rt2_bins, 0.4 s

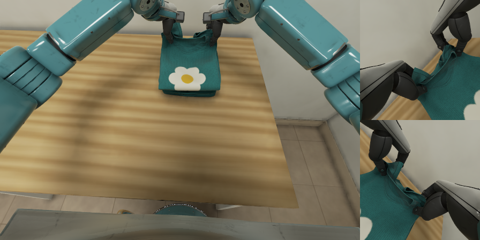R 669 -76 935, 9 7 -99, 98 18 10, 3, tips 15 38 124, 22 56 126, 2 55 125. L 671 57 936, 9 -7 -99, -97 20 -10, 2, tips 17 -41 123, 21 -58 126, 4 -58 125. Base. Camera 168 3 1267, 51 2 -86, 5 -100 0

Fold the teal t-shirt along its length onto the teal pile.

0 135 128 114 128 135 128 254 128 128 128 128 128 128 128 128 128 135 128 114 128 135 129 255 128 128 128 128 128 128 128 128 128 128 128 128
